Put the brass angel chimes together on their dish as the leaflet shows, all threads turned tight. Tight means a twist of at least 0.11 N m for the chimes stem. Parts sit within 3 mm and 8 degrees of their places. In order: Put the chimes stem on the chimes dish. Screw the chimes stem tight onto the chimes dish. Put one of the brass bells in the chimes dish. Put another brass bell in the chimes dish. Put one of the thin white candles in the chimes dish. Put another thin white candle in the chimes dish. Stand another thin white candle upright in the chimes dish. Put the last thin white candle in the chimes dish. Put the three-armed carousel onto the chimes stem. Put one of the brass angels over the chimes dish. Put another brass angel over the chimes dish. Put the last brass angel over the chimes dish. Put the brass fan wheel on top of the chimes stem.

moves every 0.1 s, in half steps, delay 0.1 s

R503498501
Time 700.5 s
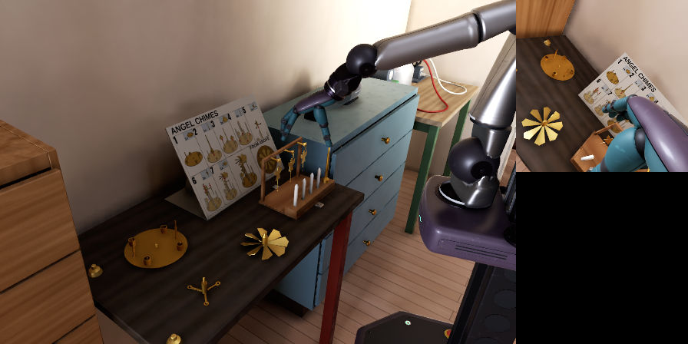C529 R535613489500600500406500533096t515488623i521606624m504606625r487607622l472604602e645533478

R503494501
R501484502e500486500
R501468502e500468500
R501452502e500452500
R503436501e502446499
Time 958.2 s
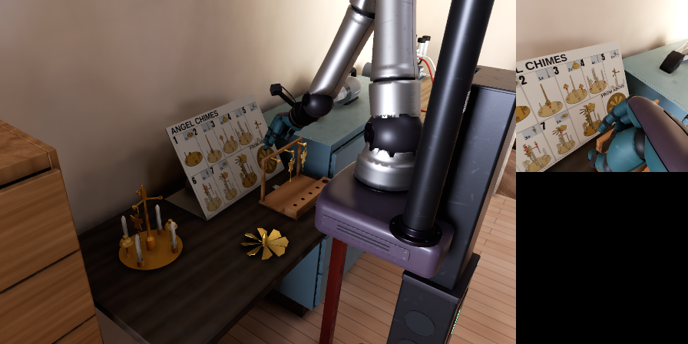C529 R514632526447585498497500600016t515525624i515568626m506544574r490540566l479539560e575509481

R624530601500476500500
R618542597502476499500
R607552587503478500500
R587550570503484500500
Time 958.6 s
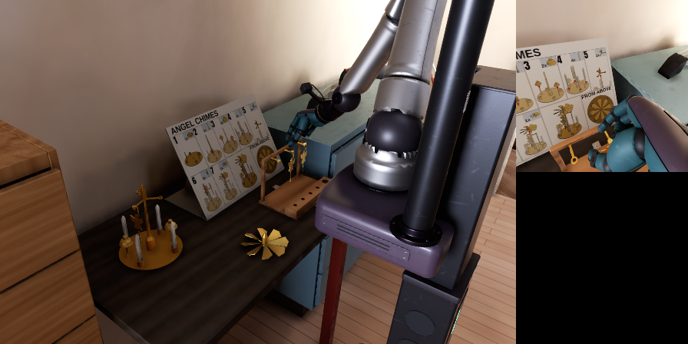C529 R530636540448585491485501599016t515525624i515568626m506544574r490540566l479539560e593515489

R566544552503488500500
R542532533
R523518517
hold
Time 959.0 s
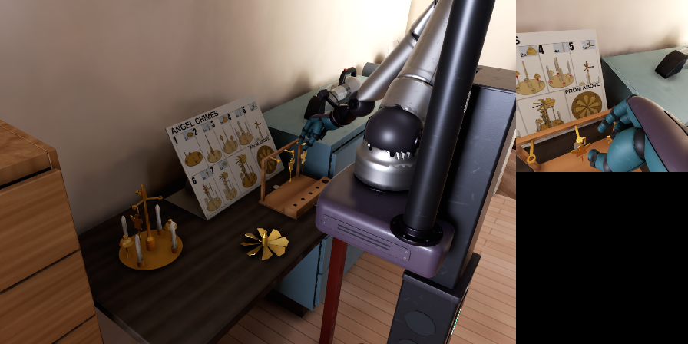C529 R541643548448585489479500598016t515525624i515568626m506544574r490540566l479539560e614528495

hold
hold
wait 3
R496500495
hold
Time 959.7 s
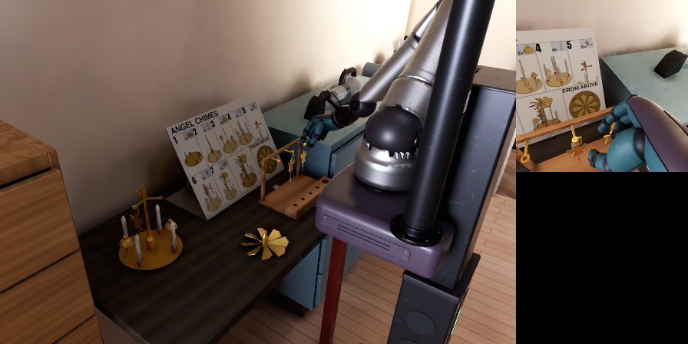C529 R541644549448585489479500598016t515525624i515568626m506544574r490540566l479539560e616530495

R496500495500498500500
hold
hold
hold
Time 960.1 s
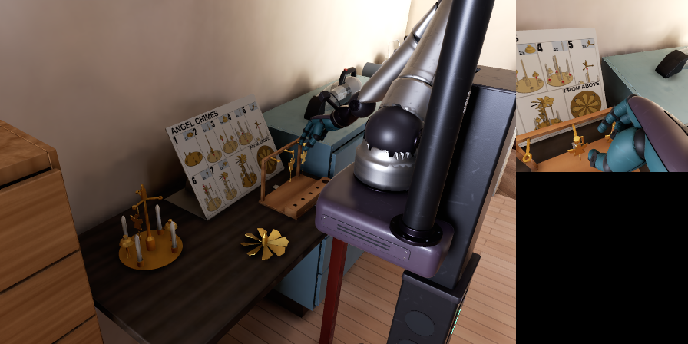C529 R541644548448585488478500598016t515525624i515568626m506544574r490540566l479539560e616530496

R499502498
R489516496
R478536493
R464558489
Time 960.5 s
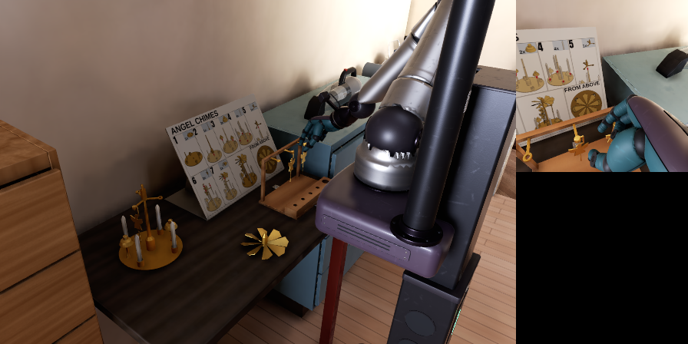C529 R540646548448585488478500597016t515525624i515568626m506544574r490540566l479539560e614531498

R457570490
R460568490
R468556491
R479536491
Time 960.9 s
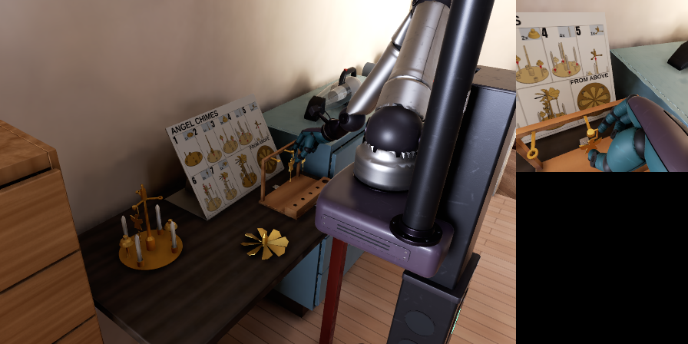C529 R534655547448585488478500597016t515525624i515568626m506544574r490540566l479539560e606534507

hold
hold
hold
hold
